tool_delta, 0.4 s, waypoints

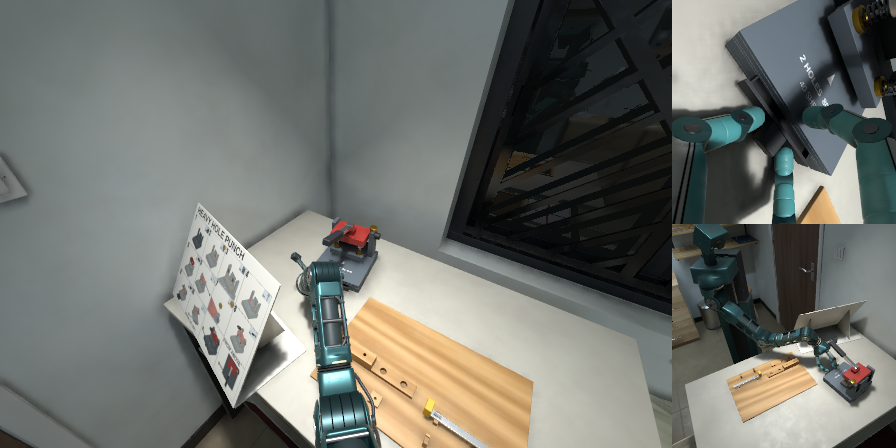R -16 607 577, 33 67 66, 92 -37 -8, 40, tips 0 -28 153, 24 14 153, -25 14 153. Base. Head 71 34. Camera 639, 0 56 83, 100 0 0

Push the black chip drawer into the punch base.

R507504508500500500500t500499500i500500500m500500500 B500500500
